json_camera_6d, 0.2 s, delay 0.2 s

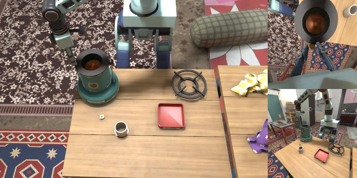R -281 -140 1109, 3 51 86, 37 79 -49, 36. Base. Camera 1134, -3 -52 -86
{"arm": {"position": [-0.281, -0.140, 1.109], "rotation": [0.929, -0.333, 0.164, 0.370, 0.792, -0.487], "gripper": 0.036}, "base": [0.000, 0.000, 0.000]}

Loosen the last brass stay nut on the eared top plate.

{"arm": {"position": [-0.281, -0.140, 1.109], "rotation": [0.929, -0.333, 0.165, 0.370, 0.791, -0.487], "gripper": 0.000}, "base": [0.000, 0.000, 0.000]}
